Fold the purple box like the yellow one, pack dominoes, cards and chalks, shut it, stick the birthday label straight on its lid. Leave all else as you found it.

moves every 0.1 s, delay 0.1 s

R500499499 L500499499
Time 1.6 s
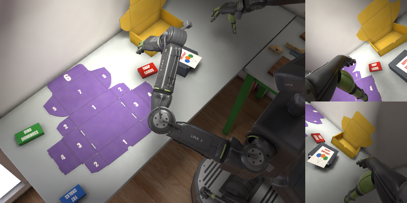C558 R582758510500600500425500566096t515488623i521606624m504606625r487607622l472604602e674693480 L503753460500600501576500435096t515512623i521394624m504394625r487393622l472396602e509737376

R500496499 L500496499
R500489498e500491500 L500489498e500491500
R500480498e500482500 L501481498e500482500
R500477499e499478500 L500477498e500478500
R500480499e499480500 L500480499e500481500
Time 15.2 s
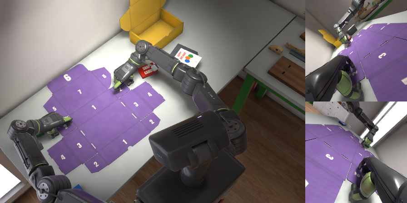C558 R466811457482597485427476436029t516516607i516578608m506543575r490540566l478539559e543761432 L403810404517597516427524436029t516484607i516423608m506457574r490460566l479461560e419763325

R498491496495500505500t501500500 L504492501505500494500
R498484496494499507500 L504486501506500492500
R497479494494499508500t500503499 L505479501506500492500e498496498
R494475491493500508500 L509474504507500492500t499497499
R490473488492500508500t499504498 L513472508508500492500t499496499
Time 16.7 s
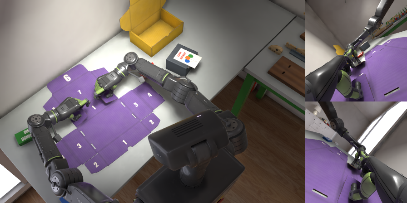C558 R444803437456580460440441447028t516517607i516578608m506543575r490540566l478539559e534769425 L426803423545580539440560447028t515483607i516423608m506457574r490460566l479461560e428769333

R504462502500500501500 L498462496e487492489
R510459506t500499500 L492459490e486489489
R516461511t500499500 L485462485e487487489
R522468513500500500500t500501500 L484468480
R531486502501500499500t500501500 L494487469499500501500
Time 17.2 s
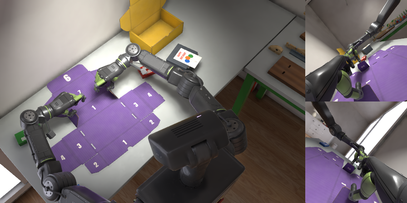C558 R447787440455580460440440447030t516515607i516578608m506543575r490540566l478539559e541763430 L422787420545580539440560447029t516484607i516423608m506457574r490460566l479461560e422765328

R540506487503500497500 L508506458498500503500
R546515478505500494500 L516515452496500505500
R547515476506500492500 L517516451494500507500e491513447
R546515476507500492500 L517516451492500508500e492505449
R545516477507499491500e549494499 L517516452492500508500e494501452
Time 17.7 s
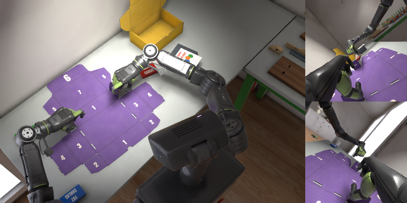C558 R469788435462586466435449444029t516516607i516578608m506543575r490540566l478539559e566767433 L425788398538586535436552443029t516484607i516423608m506457574r490460566l479461560e415773303

R545517477507499491500 L517516452492501508500e496497454
R545516477508500491500 L516516452492501508500
R546516477508500491500 L516516452492500508500
R544517478507499492500 L516517454493500508500
R531523484504499494500 L512523466495501506500
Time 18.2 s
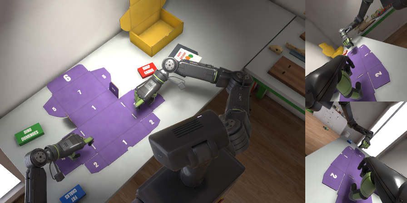C558 R494798423477595480428469438029t516516607i516578608m506543575r490540566l478539559e592762431 L433798372524595521429532437029t516484607i516423608m506457574r490460566l479461560e414771277

R517528492 L506529482
R506525498500500499500 L502525494499500500500
R502517500 L500517499
R500508499 L500508500
R500502499 L501504499
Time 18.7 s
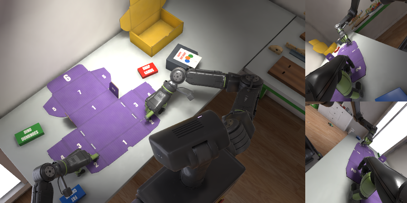C558 R503810419482597484427476436029t516517607i516578608m506543575r490540566l478539559e599763427 L436810362518597516427525436029t516483607i516423608m506457574r490460566l479461560e416771268

hold
Rt501499500
Lt501501501
R496501496 L504504502
R493501493t501498500 L507503504t502501501
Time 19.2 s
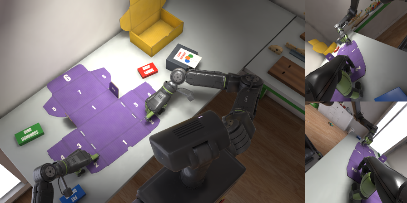C558 R503810419482597484427476436029t515517607i516578608m506543575r490540566l478539559e599763427 L436810362518597516427524436029t515483607i516423608m506457574r490460566l479461560e416771268

R491501491 L509503506
R491501491t501499500 L509503506
R494497494498500502500 L506499504502501497500t501501500
R497492496495500505500 L504493502504501494500t501501500
R498486497494500507500e505497499 L504487502506500493500
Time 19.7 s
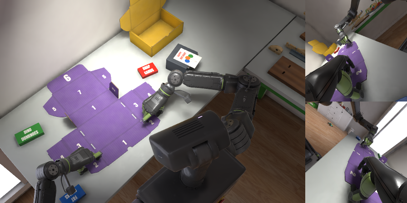C558 R500810416481597483427474437032t517513608i516578608m506543575r490540566l478539559e597764428 L439809364519597517427526437031t517486608i516423608m506457574r490460566l479461560e416772269

R497480496494500508500t499503499 L505481503507500492500t500498499
R494476493493499508500 L508477505507500492500t499496499
R490474489492499508500t499504498 L511474508507500491500t499495498e500500502
R483475483492499509500t498505498 L519475514508501490500t498494498e500504507
R477479478492499509500t498506498 L525479520508501490500t498494498
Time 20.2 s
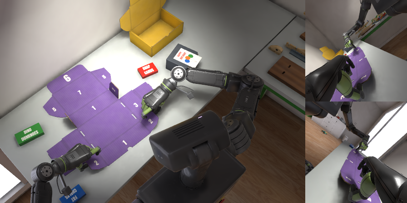C558 R497798414468591473431458441032t517514607i516578608m506543575r490540566l478539559e600763427 L441797366531591528432542440032t517487608i516423608m506457574r490460566l479461560e416772267

R471492473492499508500 L532492526507501491500
R467503472492500507500 L533504530506501492500t500499500
R467515472493500506500t501496501 L532516530505500493500t500504501
R471518475495500505500t501496501e477522496 L529517527504500495500t500503501
R483523483497500503500 L519523515503500497500t500503501
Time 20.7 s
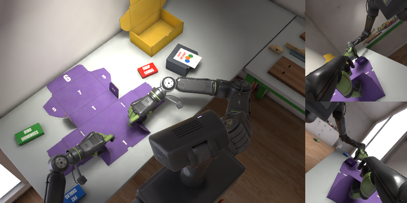C558 R482797400458582462438443446026t515519606i516578608m506543575r490540566l478539559e591772427 L458796380543582537438557446026t516481606i516423608m506457574r490460566l479461560e419780277

R494524493499500503500t500497501 L508524505503500497500t500503501
R499506497499500502500 L503505500
R499480498 L501480500t501502500
R503463502t501499500 L497465497
R508459507t501499500 L492460492e486480495
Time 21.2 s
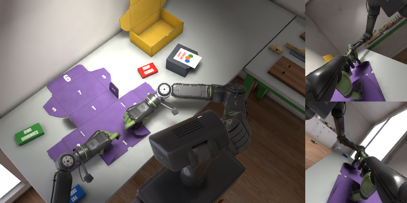C558 R478798397455580460440440448030t515516607i516578608m506543575r490540566l478539559e587776426 L461797383546580539440560447030t516484607i516423608m506457574r490460566l479461560e422785281

R515461512t501500500 L486461487
R519468516t500501500 L481466484t500499500
R519485526501500499500e514484503 L474479493499498501500
R517505537503500497500 L468492506497496503500
R515515542505500494500 L465498514494494505500
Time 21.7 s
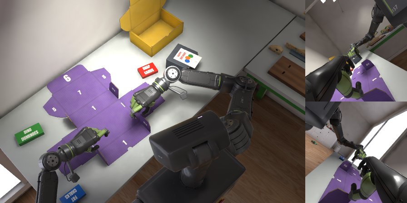C558 R487784407456581462439442447029t516516607i516578608m506543575r490540566l478539559e593767429 L450782378544581540440559445029t516484607i516423608m506457574r490460566l479461560e416776277

R515516542507500492500 L465499516492492506500
R515516542508500492500 L467504515491490507500
R515516541508500491500 L470510512491490508500
R514515541508500491500 L479520509491490508500
R514516541508500491500e490492506 L489530505491489508500e498495500
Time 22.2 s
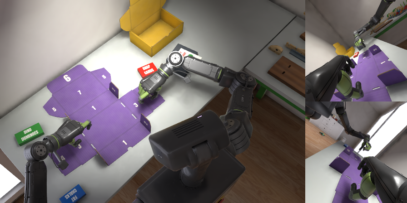C558 R495793431469591472431458440029t516516607i516578608m506543575r490540566l478539559e593764430 L432785386527591532444542428029t516484607i516423608m506457574r490460566l479461560e412770284

R515517541508500491500 L497536502491489508500
R514517539508500491500 L500537500492490508500
R509522526506500494500 L502533500494494505500
R505527513 L501529500497497502500
R502524504501500499500 L501524499
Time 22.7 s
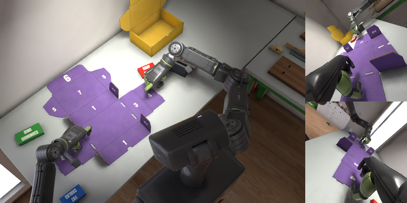C558 R502805450481597483427475436029t516516607i516578608m506543575r490540566l478539559e587762433 L430804387513597521453525415029t516484607i516423608m506457574r490460566l479461560e413771284

R501515501 L501519499
R500507499 L501510499
L501509499
Lt500502501
Lt500503501
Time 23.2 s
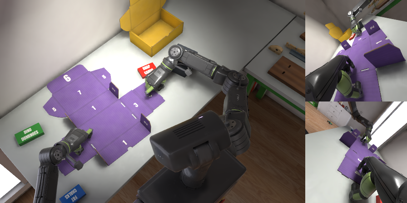C558 R503810451482597484427476436029t516517607i516578608m506543575r490540566l478539559e585765432 L430809387511597521453524415027t516482606i516423608m506457574r490460566l479461560e414773284

hold
R497501496t501499500 Lt500503501
R494501492 Lt500503501
R492501490 Lt500504501
R491501491t500499500
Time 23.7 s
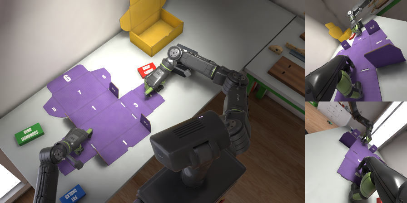C558 R502810449482597484427476436029t516516607i516578608m506543575r490540566l478539559e585765432 L430809387511597521454523415028t516483607i516423608m506457574r490460566l479461560e414773284

R494496494498499502500
R496491496495499505500
R495485496494500507500
R494480495493500507500t500503499e502498500
R491475492493499508500e501497501
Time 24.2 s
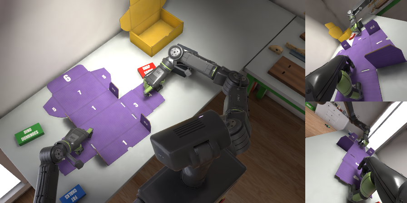C558 R500806448476595479429468438032t516513608i516578608m506543575r490540566l478539559e586765432 L430809387511597521453523415030t516484607i516423608m506457574r490460566l479461560e414773284

R487472488492499509500t499504498
R480473482492500509500t499505498
R474478476492500509500t499505498
R467490470492499508500 Lt502501501
R464503468493499506500
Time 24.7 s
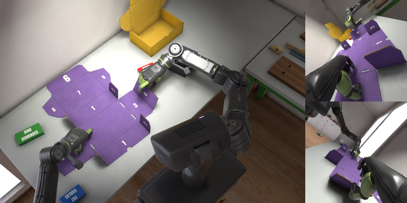C558 R490791438461586467436448443024t515521605i516578608m506543575r490540566l478539559e584766432 L430809387510597521453523415030t514485607i516423608m506457574r490460566l479461560e414773284

R465516470494499505500t500497501e484518495
R470518474495500504500t500496501
R485497487t500497501 Lt502502501
R501473500499500501500t500497501 Lt502502500
R513462511
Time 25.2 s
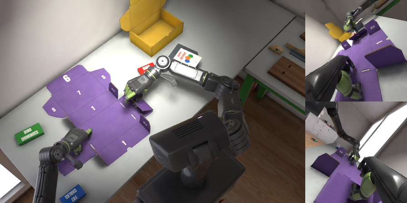C558 R479793429457581461439442446029t515517607i516578608m506543575r490540566l478539559e578772430 L429809387511597521454523415030t516484607i516423608m506457574r490460566l479461560e414773284

R517468515t501499500
R506486505501502499500
R491506491502504497500 L502508499
R482516483503506494500t500501500e498500500 L502500499
R480517481505508492500e498496502 L500491498
